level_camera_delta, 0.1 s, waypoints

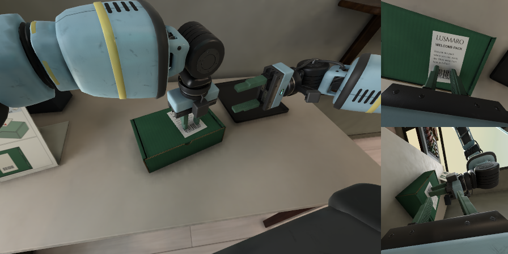R 125 235 309, -95 14 -30, -13 -99 -5, 60. L 0 308 295, -6 99 12, 88 -1 48, 28. Base. Head -17 48. Camera 393, 0 74 67, 100 0 0

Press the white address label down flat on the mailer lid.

R500501500 L498491499500498500501 B500500500 E500499
